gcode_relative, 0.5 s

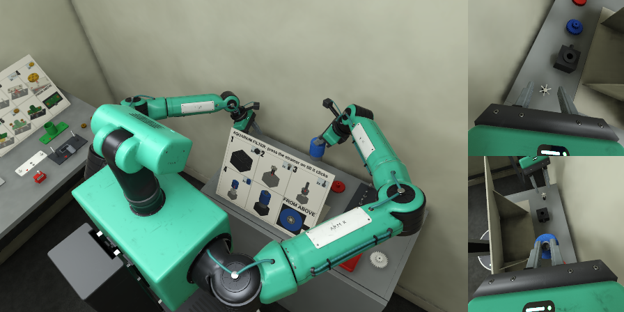R 692 -47 263, -5 54 -84, 100 9 0, 18. L 677 241 85, 19 -50 -84, -93 -36 1, 50. Base. Camera -86 -471 1265, 41 47 -78, 68 -73 -8

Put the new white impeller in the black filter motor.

T1 G91 G1 X0.0 Y0.0 Z0.0 A0.0 B0.0 C0.0 S0.0
T2 G91 G1 X-1.0 Y-1.4 Z-13.3 A-0.1 B0.1 C6.1 S50.4
